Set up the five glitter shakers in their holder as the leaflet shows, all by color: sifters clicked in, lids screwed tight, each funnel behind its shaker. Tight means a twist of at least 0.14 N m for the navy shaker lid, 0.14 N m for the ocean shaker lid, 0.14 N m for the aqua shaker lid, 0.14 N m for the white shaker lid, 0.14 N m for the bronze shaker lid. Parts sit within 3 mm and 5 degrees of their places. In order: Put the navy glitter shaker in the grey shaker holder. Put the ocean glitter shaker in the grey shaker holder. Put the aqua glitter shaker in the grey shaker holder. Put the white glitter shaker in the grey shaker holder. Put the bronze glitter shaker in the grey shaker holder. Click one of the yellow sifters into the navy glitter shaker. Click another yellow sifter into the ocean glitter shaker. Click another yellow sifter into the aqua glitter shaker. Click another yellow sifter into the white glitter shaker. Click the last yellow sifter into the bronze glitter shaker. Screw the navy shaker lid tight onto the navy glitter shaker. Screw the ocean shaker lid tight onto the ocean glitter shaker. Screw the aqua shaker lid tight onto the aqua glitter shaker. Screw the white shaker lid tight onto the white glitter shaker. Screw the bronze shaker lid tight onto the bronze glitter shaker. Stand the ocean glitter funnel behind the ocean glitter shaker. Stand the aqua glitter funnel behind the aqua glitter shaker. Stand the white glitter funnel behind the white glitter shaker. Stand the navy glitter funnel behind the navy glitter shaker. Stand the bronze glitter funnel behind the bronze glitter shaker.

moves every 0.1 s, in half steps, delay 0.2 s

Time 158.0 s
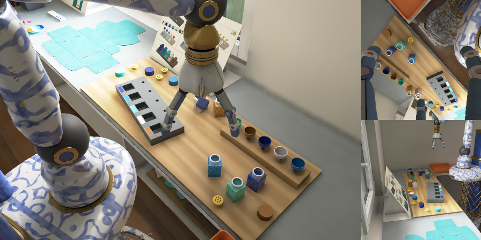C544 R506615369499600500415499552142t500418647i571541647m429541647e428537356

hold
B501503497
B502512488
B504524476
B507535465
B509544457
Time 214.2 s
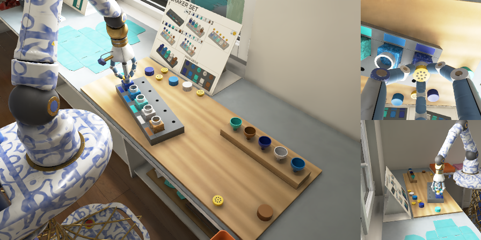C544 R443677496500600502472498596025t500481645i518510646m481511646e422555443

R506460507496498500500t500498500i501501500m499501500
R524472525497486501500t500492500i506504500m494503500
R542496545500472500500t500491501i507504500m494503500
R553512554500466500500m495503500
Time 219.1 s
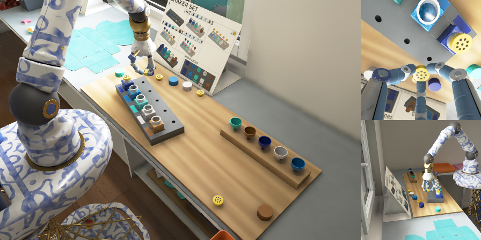C544 R461675500501600501440500580023t500482646i517510646m482511646e435561445

R464478425499530502500
R473500446497518503500
R484512470497508503500
R494508489497504501500
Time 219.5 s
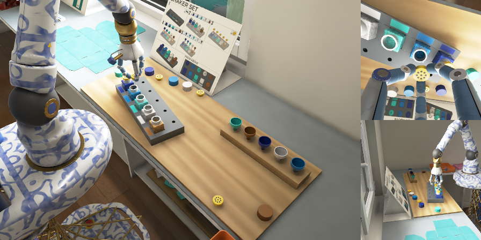C544 R452669484501600502461499592023t500482646i517510646m482511646e425549433

hold
hold
Ri469483478
R500500500
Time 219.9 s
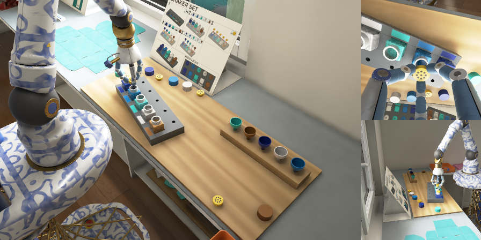C544 R451670481500600500463500593023t500482646i517510646m482511646e424548432

R498506499
R498518499501500498500
R498522499502500496500
R499518497
R499514497
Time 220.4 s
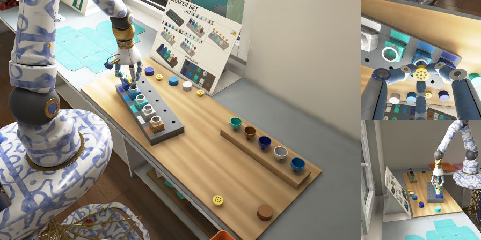C544 R451672481500600500463500593023t500482646i517510646m482511646e425549433

R500514500
R500516500
R500518500
R500516500
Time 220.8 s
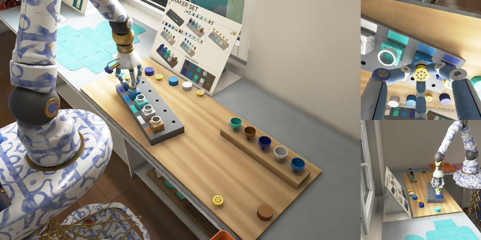C544 R450676481501600500463500593023t500482646i517510646m481511646e425550435

R500518500t500524486i468483477m531481477
Rt500526484i467481474m533481475
Rt500527484i466480474m534481475
R500512500i466480473m534480474
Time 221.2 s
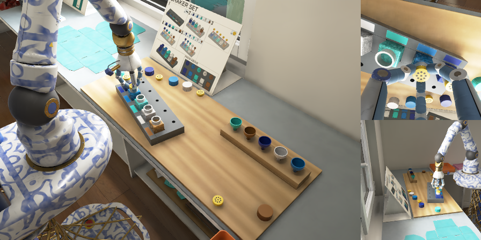C544 R450678481502600501463500593023t500482645i517510646m481511646e426551436

R500504500
R500496500
R500490500
R500488500
hold
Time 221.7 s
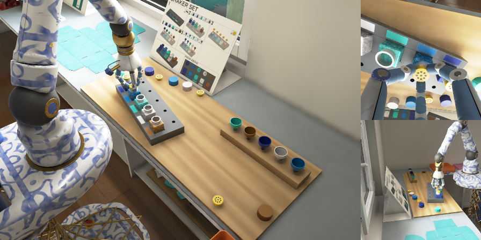C544 R450677481501600501463500593023t500482645i517509645m481511646e425551435

hold
hold
R501504498
R501508498
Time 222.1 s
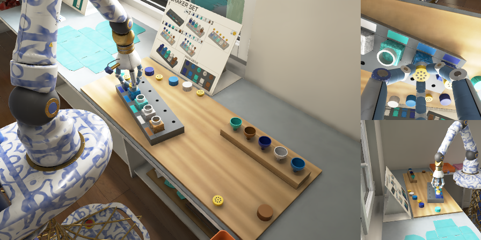C544 R450676481501600501463500593023t500482645i517509645m481511646e425550435

R500506500
hold
hold
hold
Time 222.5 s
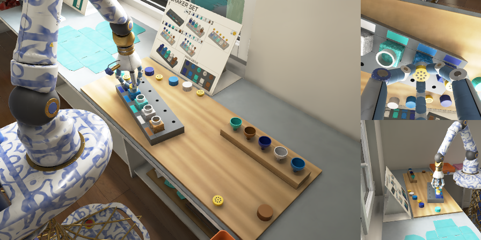C544 R450677481501600500463500593023t500482645i517509645m481511646e426551435

R500498500t500515493i481489489m519489490
Rt500501500i499500500m501500500
R500496500t500499500i501500500m499500500
R500492500t500499500i501500500m499500500
R502476501499500502500t500498499i501500499m499500499
R505462509t500498499i501501499m499501499
R522468537499502502500t500491500i507505500m493504500
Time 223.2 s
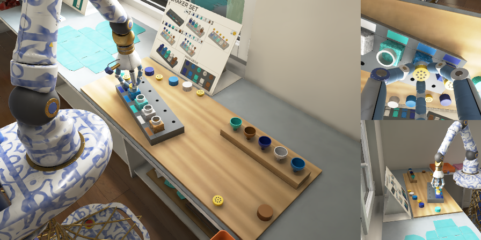C544 R450676481501600500463500593028t500479646i519511646m479512647e425551435

R538488570t500491501i508505501m494504501
R549514587499502502500t500493501
R549530587500504500500
R550538585t500498500
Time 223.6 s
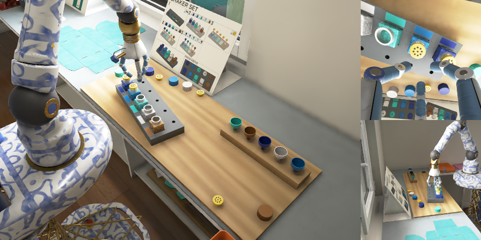C544 R456671491500600500464500593042t500471646i525514646m474515646e427552437

R549540587503504499500m499500500
R548542584503504499500
R544546576503504499500
R530548553
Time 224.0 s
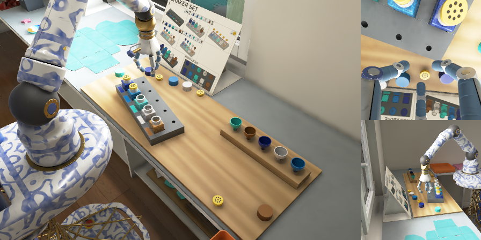C544 R467679510500600499467501594046t500469646i527515647m473516647e434567451

R516544530
R505526513
hold
hold
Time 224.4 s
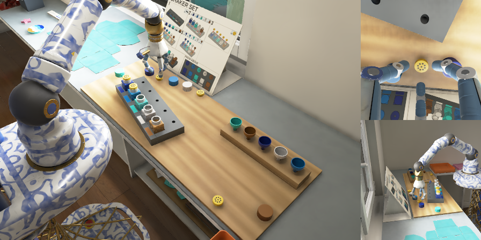C544 R473688520500600499468501595046t500468646i527515647m473516647e439581459

hold
R500512500
R500524500
R498530499e499514508
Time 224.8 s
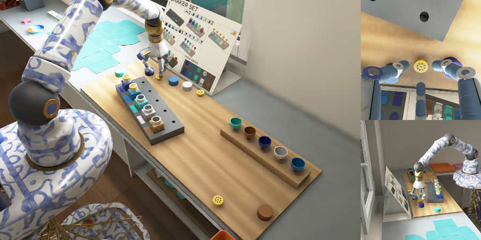C544 R473689520500600500468500595046t500468646i527515647m473516647e440582460

R498526499e497512507
R500514500e498508506
R503504499
hold
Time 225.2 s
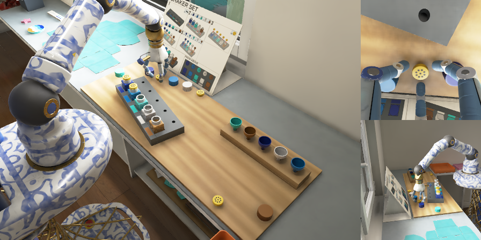C544 R472695520500600500468500595046t500468646i527515647m473515647e440585461

hold
Rt500502500i498499500m503499500
Rt500508500i493496500m508496500
Rt500511500i490494500m511494500
Rt500511500i491495500
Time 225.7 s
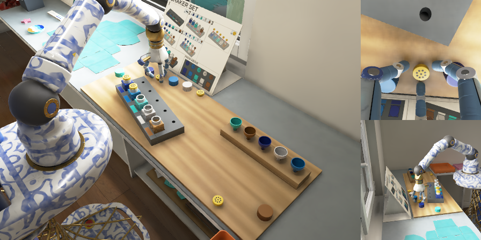C544 R473695520500600500468500595044t500469646i526515647m474515647e440585462

Rt500507498i490494496m510494496
Rt500516492i478487487m522487487
R498496499t500526485i467481475m533481475
R498478495t500527484i466481474m534481474
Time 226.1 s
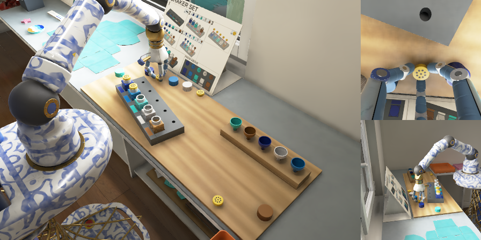C544 R473695520500600500468500595026t500479646i518510647m482510647e440585461

R496458483t500527484m534481473
R491446459
R483444435
R478448416
